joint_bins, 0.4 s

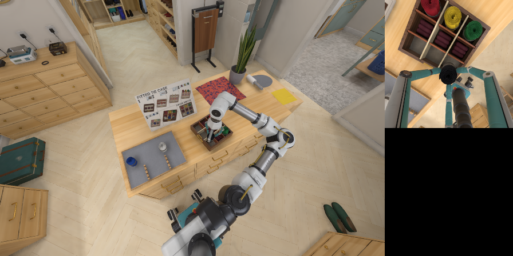R joints 106 85 -82 113 -82 106 27, 396 -387 133, 0 1 -100, -100 -5 0, 47, tips 0 -30 199, 26 15 199, -26 15 199. Torso joints 276. Camera 119 -50 926, 43 -29 -85, -56 -83 0

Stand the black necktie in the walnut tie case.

127 129 128 128 127 128 128 46 128 129 128 126 127 127 131 126 127 128
